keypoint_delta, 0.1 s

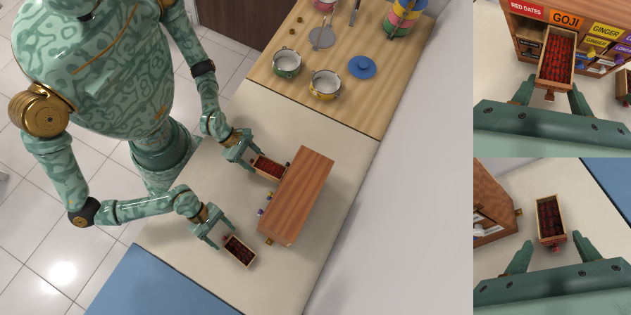R -68 1026 106, 56 69 -46, -63 0 -77, 72. L 44 961 349, 66 65 -38, -50 0 -86, 56. Base. Camera 1090, -2 93 36, 100 2 0

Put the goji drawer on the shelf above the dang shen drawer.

R500500500 L503502498505499509494499491 B500500500
